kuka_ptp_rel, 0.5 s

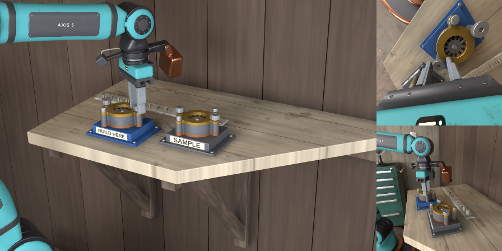R joints 29 -23 122 0 81 8, 374 -177 86, 0 0 -100, 61 80 0, 34. Camera -925 -918 712, 83 38 -42, 41 -91 -2

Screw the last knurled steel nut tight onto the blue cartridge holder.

PTP_REL {A1 0.10, A2 -0.22, A3 0.12, A4 -0.02, A5 -0.42, A6 -58.05}
